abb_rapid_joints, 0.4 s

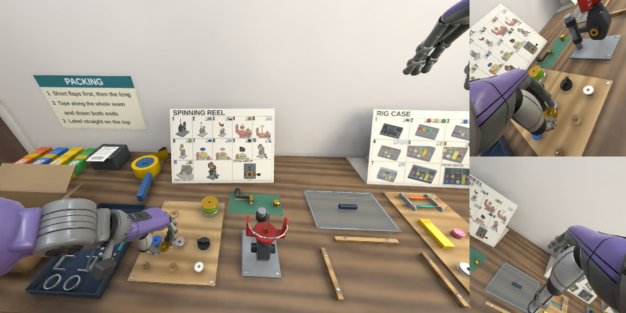R joints 137 58 -64 88 -100 100 -153, 530 -325 458, 0 0 -100, 100 0 0, 96, tips 15 -12 123, 21 106 124, 4 106 125, -13 107 122. L joints 117 75 -114 131 48 -39 41, 419 197 76, 2 -2 -100, -83 55 -3, 18, tips 15 -30 124, 24 -63 125, 6 -64 124, -10 -42 56. Torso joints 417. Base. Head 3 34. Camera 179 5 516, 82 4 -56, 5 -100 0
T_ROB_R: MoveAbsJ [136.9,57.8,-64.2,87.6,-99.8,100.4,-153.2], vmax, fine, tool0;
T_ROB_R: g_MoveTo 96.0;
T_ROB_R: Set_thumb [15.0,-12.0,123.1];
T_ROB_R: Set_index [21.1,105.6,124.2];
T_ROB_R: Set_middle [4.0,106.3,125.3];
T_ROB_R: Set_ring [-12.5,106.7,121.6];
T_ROB_L: MoveAbsJ [116.6,75.4,-114.1,131.4,47.9,-38.6,40.5], vmax, fine, tool0;
T_ROB_L: g_MoveTo 18.3;
T_ROB_L: Set_thumb [15.0,-30.4,123.6];
T_ROB_L: Set_index [23.6,-63.5,125.1];
T_ROB_L: Set_middle [6.4,-64.1,124.4];
T_ROB_L: Set_ring [-10.0,-41.9,56.3];
Set_torso [416.8];
Set_base [0.0,0.0,0.0];
Set_head [2.9,34.4];

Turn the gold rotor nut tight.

T_ROB_R: MoveAbsJ [137.0,57.8,-64.1,87.5,-99.8,100.4,-153.2], vmax, fine, tool0;
T_ROB_L: MoveAbsJ [121.0,67.9,-107.0,140.8,44.0,-61.8,69.1], vmax, fine, tool0;
T_ROB_L: g_MoveTo 3.7;
T_ROB_L: Set_thumb [15.8,-39.8,121.1];
T_ROB_L: Set_index [22.7,-58.0,123.6];
T_ROB_L: Set_middle [6.3,-60.1,123.0];
T_ROB_L: Set_ring [-10.0,-42.7,55.9];
Set_base [-0.1,0.1,0.0];
Set_head [2.9,34.5];
